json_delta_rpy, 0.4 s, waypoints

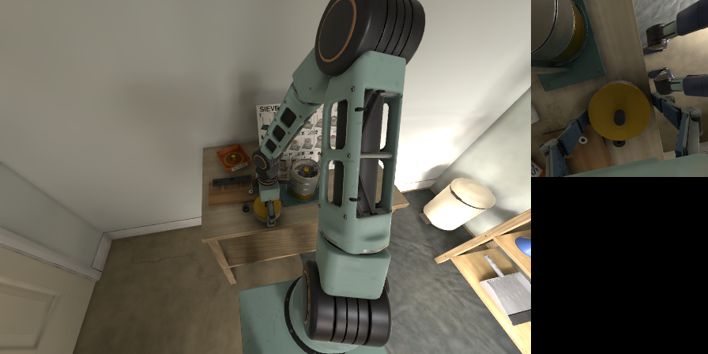R 392 45 24, 0 0 -100, -100 -1 0, 125. Base. Head -10 50. Camera -4 122 692, 63 -11 -77, -17 -98 0

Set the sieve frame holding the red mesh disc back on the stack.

{"arm": {"position": {"x": 0.0, "y": 0.0, "z": 0.2}, "rotation": {"roll": 0.0, "pitch": 0.1, "yaw": 0.5}, "grip": 0.68}, "base": {"forward": -0.1, "left": 0.0, "turn_left": 0.0}, "head": {"pan": -0.5, "tilt": -0.1}}
